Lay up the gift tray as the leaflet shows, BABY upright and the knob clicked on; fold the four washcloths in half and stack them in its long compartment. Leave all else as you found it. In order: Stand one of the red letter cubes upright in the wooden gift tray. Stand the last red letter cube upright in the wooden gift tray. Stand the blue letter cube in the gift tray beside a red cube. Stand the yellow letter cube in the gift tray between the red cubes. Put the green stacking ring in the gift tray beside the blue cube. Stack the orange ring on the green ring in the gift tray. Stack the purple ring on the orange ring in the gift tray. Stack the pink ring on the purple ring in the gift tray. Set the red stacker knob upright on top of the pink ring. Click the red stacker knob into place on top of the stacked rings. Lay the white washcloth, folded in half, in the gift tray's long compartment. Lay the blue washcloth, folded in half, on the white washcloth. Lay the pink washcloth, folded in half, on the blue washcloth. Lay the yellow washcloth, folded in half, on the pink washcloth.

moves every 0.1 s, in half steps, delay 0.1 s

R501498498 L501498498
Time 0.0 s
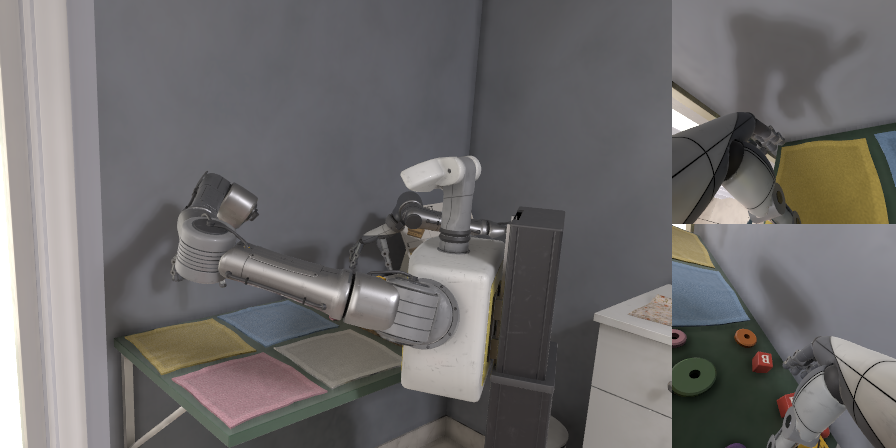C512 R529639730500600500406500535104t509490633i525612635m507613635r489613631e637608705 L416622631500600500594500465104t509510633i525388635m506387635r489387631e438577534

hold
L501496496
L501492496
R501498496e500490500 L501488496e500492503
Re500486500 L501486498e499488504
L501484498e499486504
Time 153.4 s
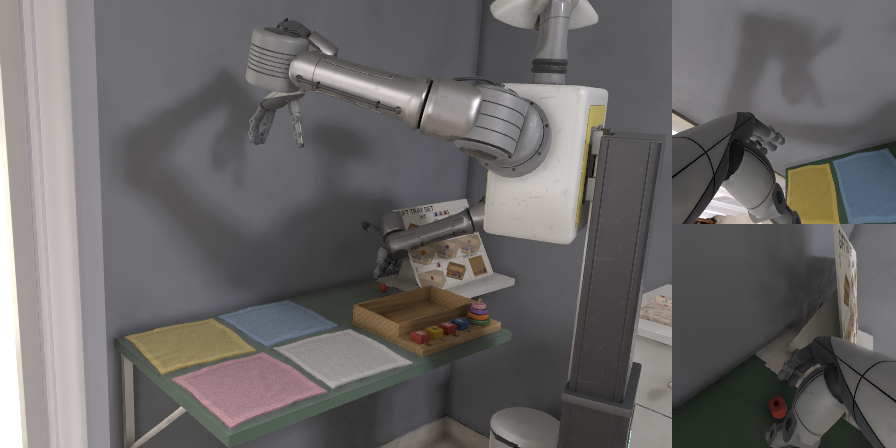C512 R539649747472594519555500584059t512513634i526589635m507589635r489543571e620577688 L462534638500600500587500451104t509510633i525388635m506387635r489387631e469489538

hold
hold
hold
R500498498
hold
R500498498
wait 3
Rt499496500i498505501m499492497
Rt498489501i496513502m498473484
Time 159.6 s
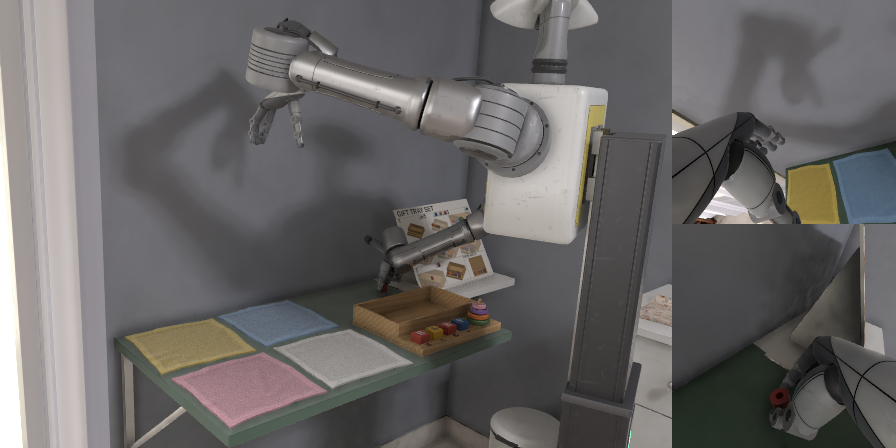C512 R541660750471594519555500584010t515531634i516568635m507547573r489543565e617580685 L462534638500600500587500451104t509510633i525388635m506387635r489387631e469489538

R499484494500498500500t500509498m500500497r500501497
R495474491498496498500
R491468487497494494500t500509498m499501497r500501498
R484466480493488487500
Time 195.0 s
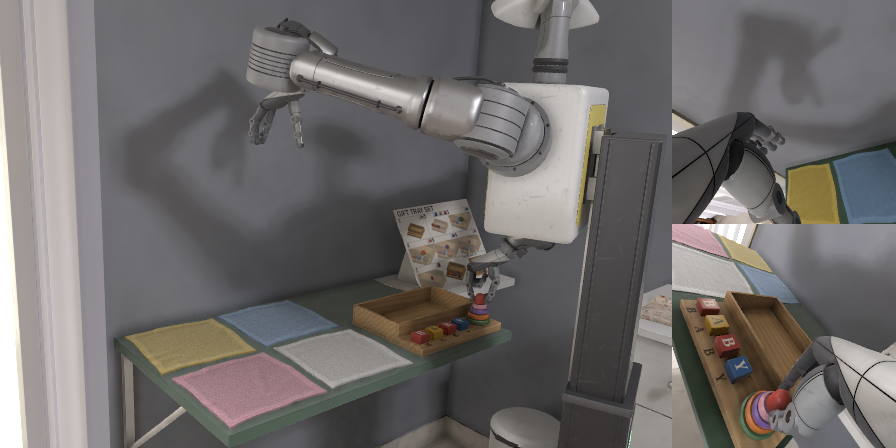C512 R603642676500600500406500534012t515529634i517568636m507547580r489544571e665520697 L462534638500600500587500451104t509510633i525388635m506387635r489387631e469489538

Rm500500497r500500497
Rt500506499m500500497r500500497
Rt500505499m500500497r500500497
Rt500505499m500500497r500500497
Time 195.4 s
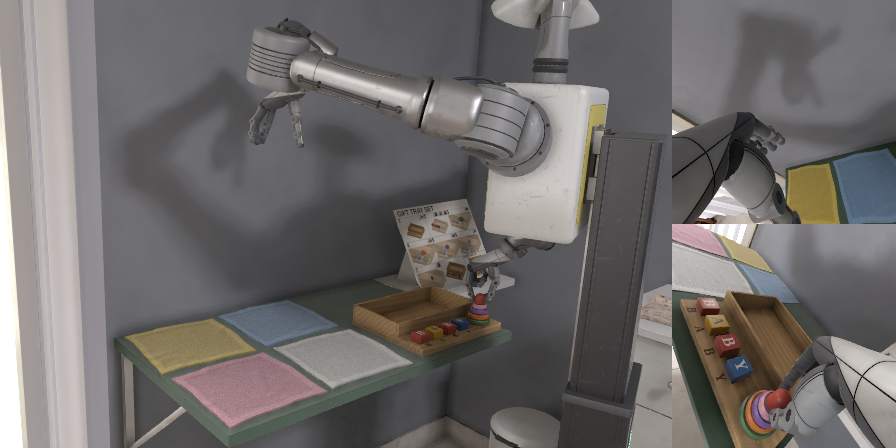C512 R603642676500600500406500534011t515531634i517568636m507548576r489544567e665520697 L462534638500600500587500451104t509510633i525388635m506387635r489387631e469489538

R500496496
Rm500500498r500501498
R500494498
hold
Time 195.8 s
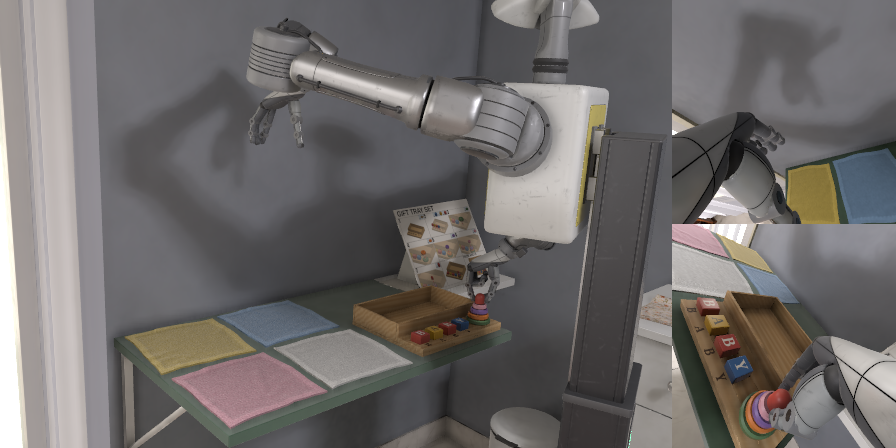C512 R603642676500600500406500534011t515531634i517568636m507548572r489544564e665520697 L462534638500600500587500451104t509510633i525388635m506387635r489387631e469489538

R500492496
hold
hold
hold
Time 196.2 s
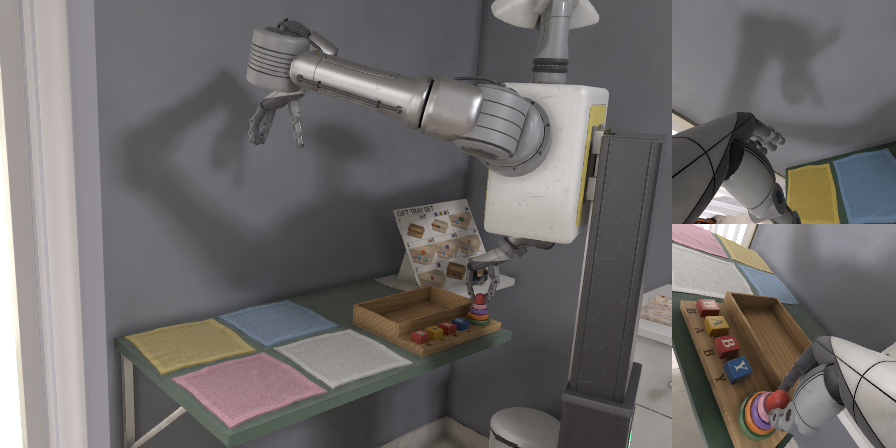C512 R603642676500600500406500534011t515530634i517568636m507548572r489545564e665519697 L462534638500600500587500451104t509510633i525388635m506387635r489387631e469489538

Rt500505499i500495499
Rt500502500i500498500
Rt500499500i500501500
hold
Rt500499500
Rt500499500i500501500
Rt500497500i500503500
Rt499494500i500508500m500500502r500499502
Rt499493499i500508499m500498504r500499505
Rt500496499m500498504r500499506
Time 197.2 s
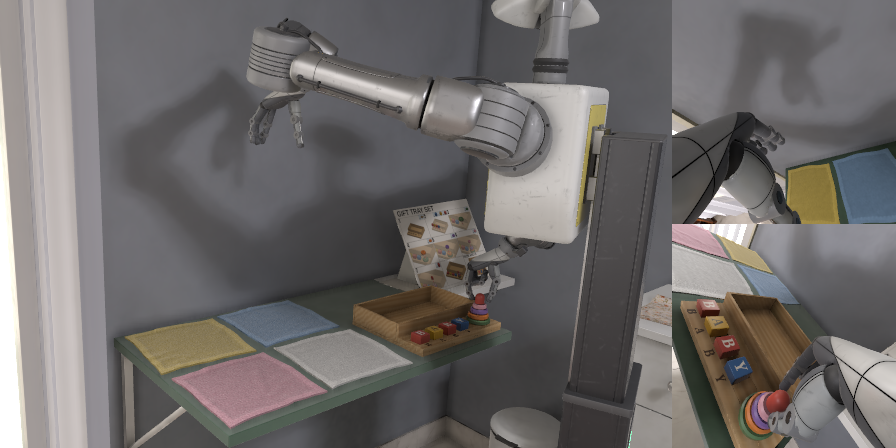C512 R603641676500600500406500534020t514525635i517575636m507548573r489544565e665519697 L462534638500600500587500451104t509510633i525388635m506387635r489387631e469489538

R500498498t500499500m499500506r500500505
Rr500500503
hold
hold
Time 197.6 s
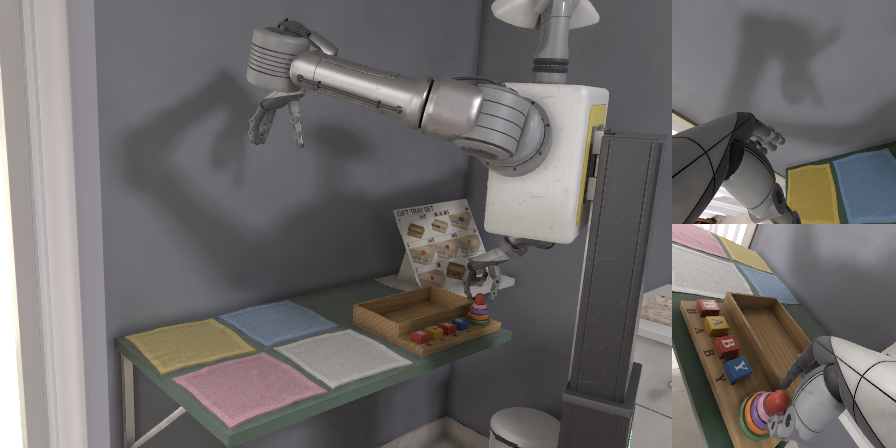C512 R603641676500600500406500534024t514523634i517579635m507547579r489544571e665519697 L462534638500600500587500451104t509510633i525388635m506387635r489387631e469489538

R500488498m500500501 L503508488t500497501i500503501m500503500r500503500
R500478498 L506522479t501493501i500507501m500507500r500507500
R500468496 L509538469t502490500i500510500m500510500r500510500
R500460496 L512550461t502489500i500510500m500511500r500511500
R500454496 L515566451t501491499i500509499m500511500r500511500
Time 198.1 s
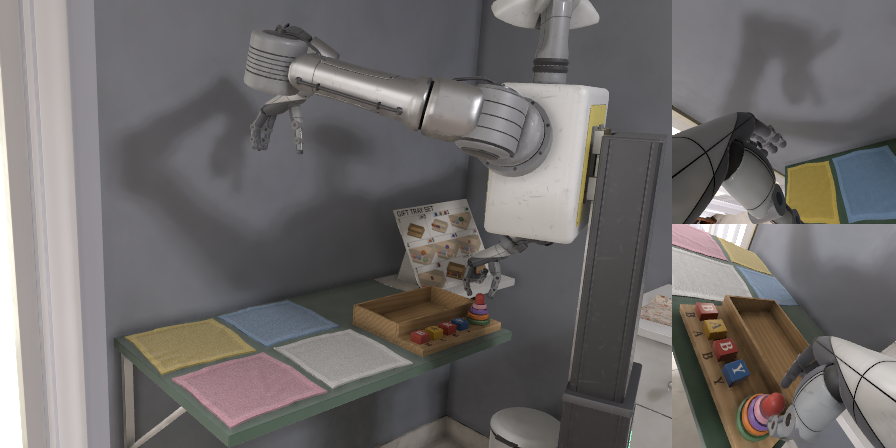C512 R603638676500600500406500534024t514523634i517579635m507547580r489544571e665516697 L463539635500600500587500451092t510503634i525395636m506394635r489394631e468491535

R502450498 L518578446t501491500i500509500m500511500r500511500
R500452498 L518584444t502491500i500510500m500511500r500511500
R498456498 L520586444t500498500i500501500m500501500r500505500
R493462493 L520584444t500490500i500505500m500502500r500504500
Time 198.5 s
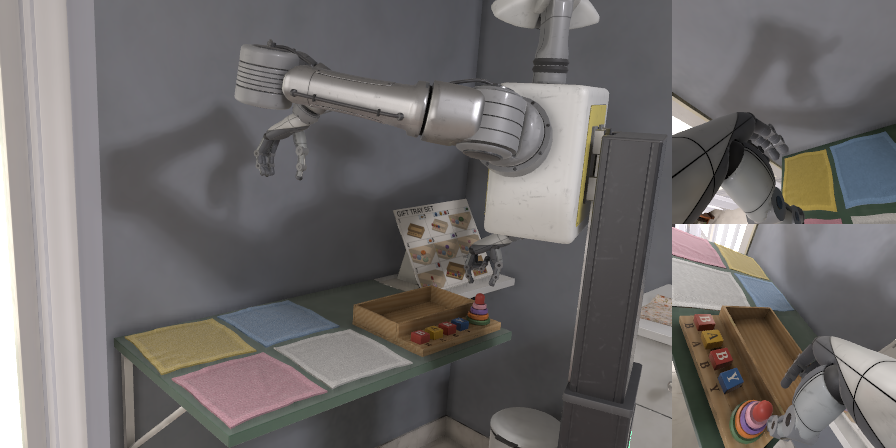C512 R603628676500600500406500534024t514523634i517579635m507547580r489544571e666506696 L466554625500600500587500451067t512491634i525407636m506408635r489408631e465498527

R483464488 L522584444t500499500i500501500m500502500r500501500
R458468475500504500500 L522582444t501497500i500505500m500505500r500503500
R434472463500506500500 L522578446t500495500i500503500m500502500
R416478453500506500500 L519568452500502500500t501481498i499511499m500504499
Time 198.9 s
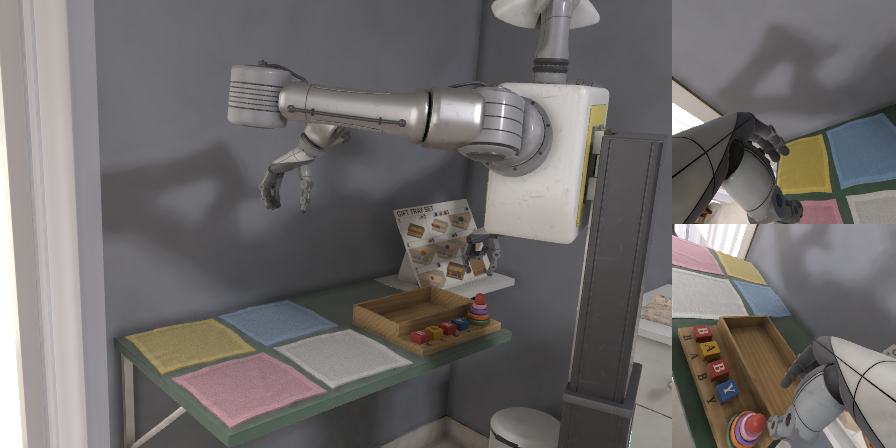C512 R600622675500600500406500534024t514523634i517579635m507547580r489544571e665502695 L470570615500600500587500451060t513486634i525410636m506410635r489411631e463507520

R414482453500506500500 L518556460t500499500i500501500m500501500
R436488463e470558519 L513536471m500501500
R461494474502502500500 L508520483
R474496481 L507512489
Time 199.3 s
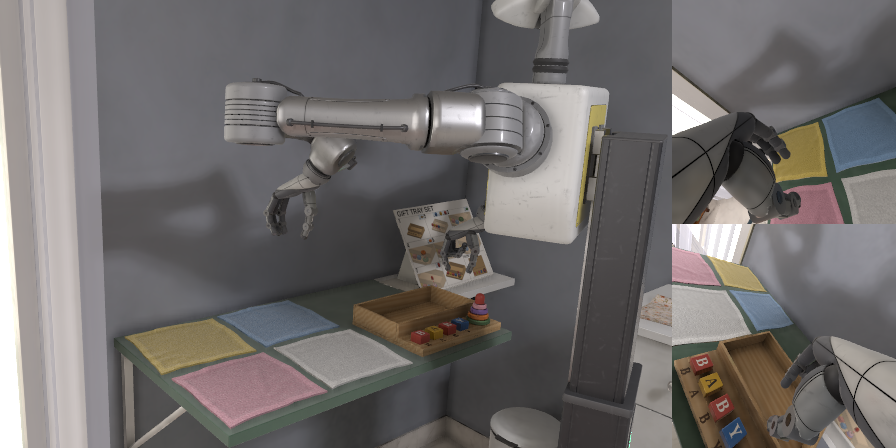C512 R584618666501600499408501538024t514523634i517579635m507547580r489544571e661513699 L474583606500600500586500450047t514478634i524416635m506413635r489413631e462513514

R476494483502502500500e477530510 L507510489
R474494483e460520516 L505512486500502500500
R472496481500502502500e437506524 L503512488
R470496481500502502500e412490531 L503514488
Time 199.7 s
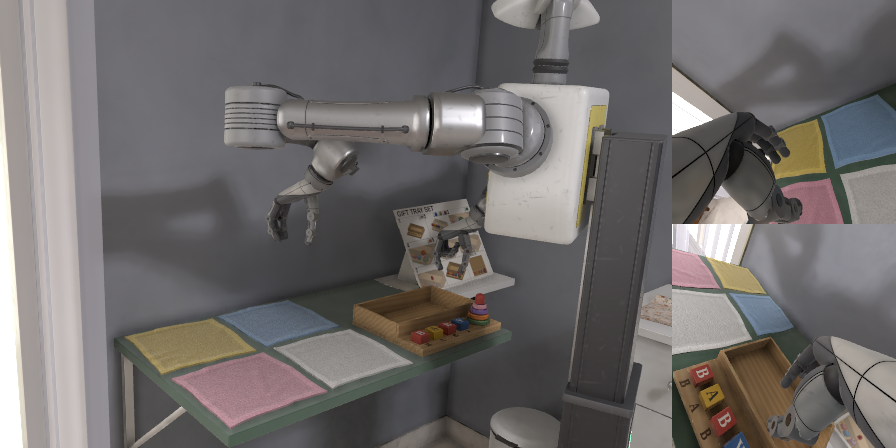C512 R577617663501600500408501539024t514523634i517579635m507547580r489544571e656519701 L475586604500600500586500449055t513484634i525413636m506413635r489413631e462514513

R466494480500504500500e386480534 L505514488e500502500
R464494480e370476531 L507514487e499514492
R462494478500502498500e363474522 L508514485e501522490
R462494476500502498500e362474514 L508514483e501518490
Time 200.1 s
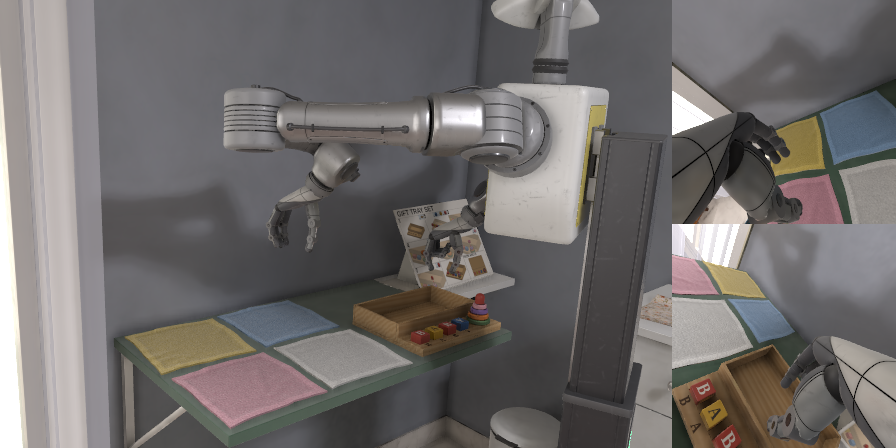C512 R570617659499600500409500541024t514523634i517579635m507547580r489544571e635516707 L476590602500600500586500449055t513484634i525413636m506413635r489413631e462516512

R449494470500504498500e345478504 L510520481500502500500
R428494460500504498500e332486492 L512528477
R413494453500506498500e324490475 L513534473
R407490446500508498500e327486460 L513534473
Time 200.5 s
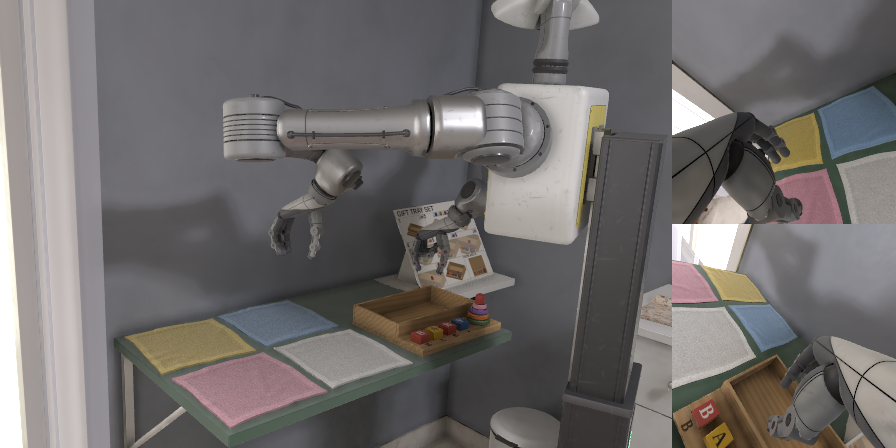C512 R562616655500600499410500543024t514523634i517579635m507547580r489544571e605512708 L478593600500600500586500448055t513484634i525413636m506413635r489413631e462519510

R407488444502508500500e365502460 L513532473500502500500
R409488444502506500500e421532470 L515528473
R413492449502506500500e452554479 L517528476500502500500
R413494451500506500500e448546474 L518528478
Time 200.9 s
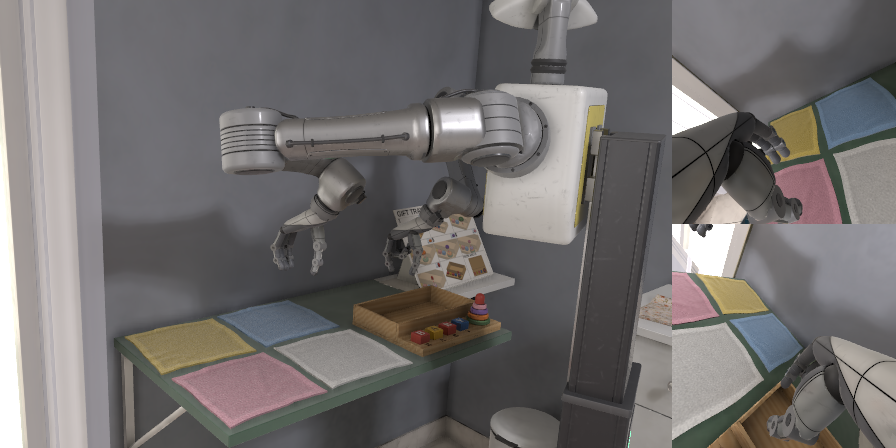C512 R540614643501600500412501548024t514523634i517579635m507547580r489544571e579514701 L480601594500600500585500448055t513484634i525413636m506413635r489413631e463523507

R414494453500506502500e433526465 L514528479500502500500
R416494453500506502500e428512458 L510524481
R426494458500506502500e436506459 L510522481
R439494465e446498462 L510518485
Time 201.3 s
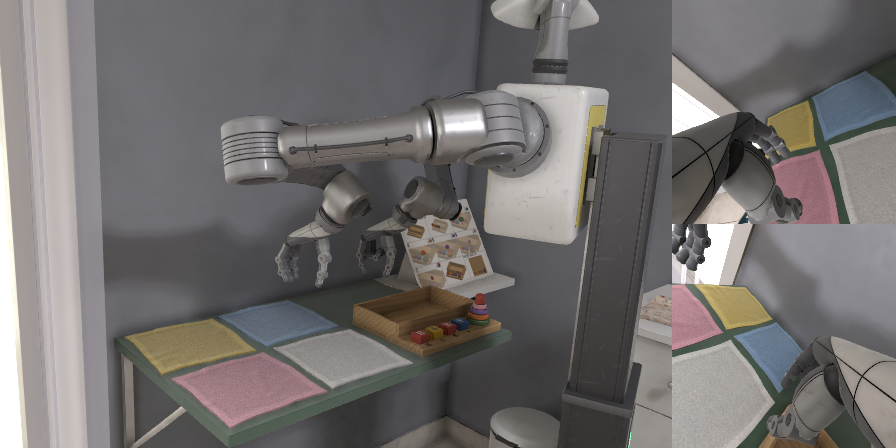C512 R522613634501600500414501552024t514523634i517579635m507547580r489544571e566520695 L483607590500600500585500447055t513484634i525413636m506413635r489413631e463527504

R454496475500504502500e459500470 L509514489500502500500
R468496481 L509508493
R483496488 L507504495
R492496495
